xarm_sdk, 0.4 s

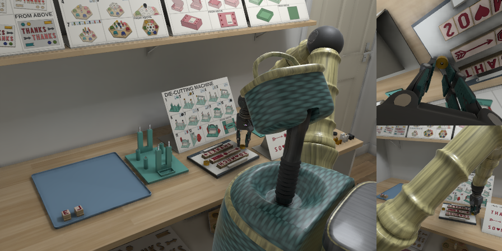R 582 -690 52, 9 -14 -99, 81 59 -1, 26. Camera -225 672 914, 58 -68 -45, -75 -66 3
arm.set_servo_cartesian([582.0, -690.1, 52.2, -179.5, 9.7, 126.0])
arm.set_gripper_position(194)

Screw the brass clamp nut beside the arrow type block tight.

arm.set_servo_cartesian([571.3, -692.9, 51.4, -179.5, 9.7, 87.9])
arm.set_gripper_position(170)
